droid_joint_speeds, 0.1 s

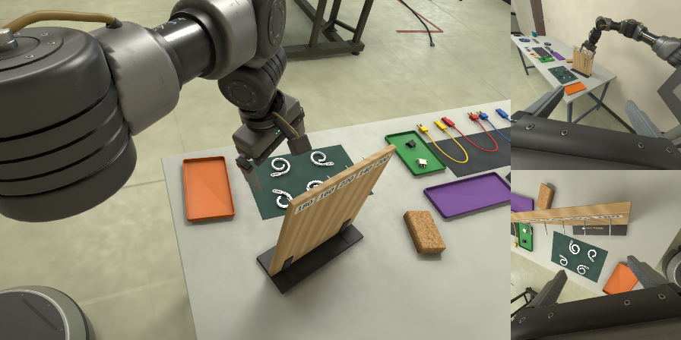R joints 106 59 -112 69 -71 -3 20, 596 -616 280, 27 -18 -94, -94 15 -30, 110. L joints 69 48 -43 115 -54 26 -100, 486 108 477, 1 -95 -31, -100 0 -1, 110. Torso joints 883. Camera 213 -764 722, 58 29 -76, 54 -84 9

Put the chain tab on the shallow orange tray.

[0.02, -0.33, -0.44, -0.20, 0.12, -0.06, 0.47, 0.00, -0.02, 0.00, 0.00, 0.01, 0.01, -0.01, -0.01, 0.00, 0.010]
